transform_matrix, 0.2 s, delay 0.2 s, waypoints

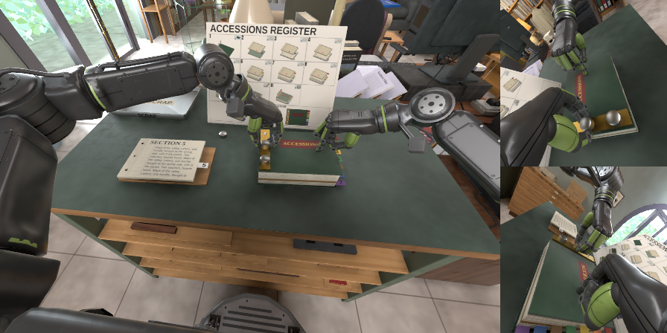R 497 -129 68, 7 35 -93, 19 92 36, 0, tips 21 44 80, 17 50 125, 6 44 75, -10 40 66, -20 34 61. L 488 20 81, 0 0 -100, -37 93 0, 17, tips 14 -34 124, 24 -66 125, 6 -65 124, -10 -40 64, -21 -39 58. Base. Head 7 49. Camera 98 9 431, 65 8 -75, 12 -99 0
right matrix: -0.980 0.187 0.073 0.497 0.201 0.916 0.348 -0.129 -0.002 0.355 -0.935 0.068; gripper: 0.000; thumb: 0.021 0.044 0.080; index: 0.017 0.050 0.125; middle: 0.006 0.044 0.075; ring: -0.010 0.040 0.066; little: -0.020 0.034 0.061
left matrix: -0.930 -0.367 -0.001 0.488 -0.367 0.930 0.004 0.020 -0.001 0.004 -1.000 0.081; gripper: 0.017; thumb: 0.014 -0.034 0.124; index: 0.024 -0.066 0.125; middle: 0.006 -0.065 0.124; ring: -0.010 -0.040 0.064; little: -0.021 -0.039 0.058
base: 0.000 0.000 0.000
head: 0.120 0.852

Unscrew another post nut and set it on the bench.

right matrix: -0.980 0.188 0.063 0.497 0.198 0.922 0.332 -0.131 0.004 0.338 -0.941 0.057; index: 0.017 0.049 0.125; middle: 0.006 0.043 0.074
left matrix: -0.747 -0.665 -0.003 0.488 -0.665 0.747 0.001 0.018 0.001 0.002 -1.000 0.082; gripper: 0.001; thumb: 0.017 -0.050 0.118; index: 0.023 -0.058 0.123; middle: 0.006 -0.059 0.122; ring: -0.010 -0.040 0.061; little: -0.020 -0.039 0.056
